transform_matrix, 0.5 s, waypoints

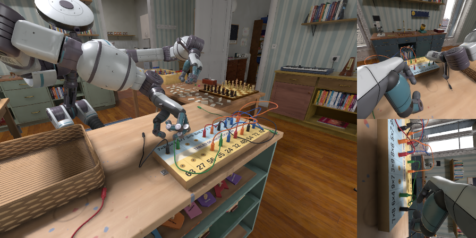R 893 -111 91, 29 -72 -63, 95 29 11, 12, tips 24 35 133, 26 81 135, 9 54 92. L 742 220 200, -24 -47 -85, -90 43 2, 11, tips 24 -36 133, 26 -81 135, 9 -54 93. Camera 1193 -467 372, -53 74 -41, 82 58 -2
right matrix: -0.106 0.951 0.290 0.893 0.633 0.290 -0.718 -0.111 -0.767 0.107 -0.633 0.091; gripper: 0.012; thumb: 0.024 0.035 0.133; index: 0.026 0.081 0.135; middle: 0.009 0.054 0.092
left matrix: -0.357 -0.902 -0.244 0.742 -0.768 0.432 -0.473 0.220 0.532 0.018 -0.847 0.200; gripper: 0.011; thumb: 0.024 -0.036 0.133; index: 0.026 -0.081 0.135; middle: 0.009 -0.054 0.093

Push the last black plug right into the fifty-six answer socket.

right matrix: -0.146 0.971 0.187 0.868 0.830 0.223 -0.511 -0.147 -0.538 0.080 -0.839 0.180; gripper: 0.011; thumb: 0.024 0.036 0.133; index: 0.025 0.081 0.135
left matrix: -0.676 -0.524 -0.518 0.715 -0.429 0.852 -0.301 0.076 0.599 0.019 -0.801 0.159; thumb: 0.024 -0.035 0.134; index: 0.025 -0.081 0.136
